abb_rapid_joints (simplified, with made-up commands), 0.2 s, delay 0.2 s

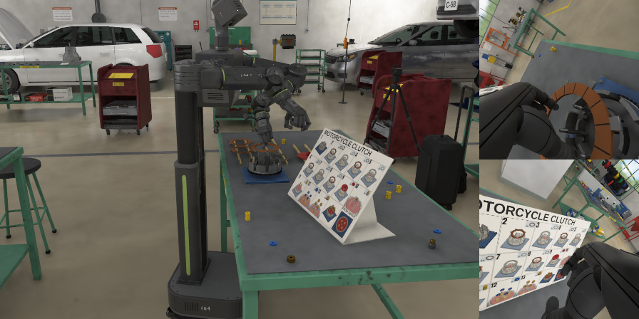R joints 67 101 -69 132 60 -68 64, 403 -421 1137, 0 0 -100, 91 -42 0, 20, tips 14 17 90, 14 62 92, 5 37 62, -8 34 56, -18 33 50. L joints 83 7 -118 130 25 -58 54, 261 -105 984, 24 2 -97, -6 100 1, 47, tips 13 1 106, 13 -81 106, 5 -37 62, -8 -33 55, -18 -33 50. Torso joints 849. Base. Camera 439 -1879 1504, -15 94 -31, 99 16 0
T_ROB_R: MoveAbsJ [67.4,101.1,-68.6,131.8,59.7,-67.5,64.3], v10, fine, tool0;
T_ROB_R: g_MoveTo 20.2;
T_ROB_R: Set_thumb [13.6,16.6,90.5];
T_ROB_R: Set_index [13.6,61.9,91.7];
T_ROB_R: Set_middle [4.9,36.9,61.9];
T_ROB_R: Set_ring [-8.5,33.6,55.6];
T_ROB_R: Set_little [-18.0,32.8,49.8];
T_ROB_L: MoveAbsJ [82.6,7.1,-118.1,129.8,25.3,-58.1,53.6], v10, fine, tool0;
T_ROB_L: g_MoveTo 47.1;
T_ROB_L: Set_thumb [13.4,0.7,105.9];
T_ROB_L: Set_index [12.6,-81.3,106.0];
T_ROB_L: Set_middle [5.3,-36.6,62.0];
T_ROB_L: Set_ring [-8.2,-33.4,55.3];
T_ROB_L: Set_little [-18.0,-33.1,49.7];
Set_torso [849.1];
Set_base [0.0,0.0,0.0];

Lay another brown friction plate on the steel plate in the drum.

T_ROB_R: MoveAbsJ [67.4,101.1,-68.7,131.8,59.6,-67.5,64.3], v10, fine, tool0;
T_ROB_R: g_MoveTo 20.6;
T_ROB_R: Set_thumb [13.7,16.8,90.5];
T_ROB_R: Set_index [13.7,61.6,91.7];
T_ROB_R: Set_middle [5.0,36.4,61.1];
T_ROB_R: Set_ring [-8.5,33.7,55.0];
T_ROB_R: Set_little [-17.8,32.8,49.8];
T_ROB_L: MoveAbsJ [74.1,9.1,-117.1,127.1,20.6,-60.6,48.2], v200, fine, tool0;
T_ROB_L: g_MoveTo 80.4;
T_ROB_L: Set_thumb [13.3,38.7,84.9];
T_ROB_L: Set_index [13.6,-115.3,86.0];
T_ROB_L: Set_middle [5.2,-36.7,62.2];
T_ROB_L: Set_ring [-8.2,-33.5,55.1];
T_ROB_L: Set_little [-17.8,-33.1,49.8];
Set_base [-0.1,0.0,0.0];
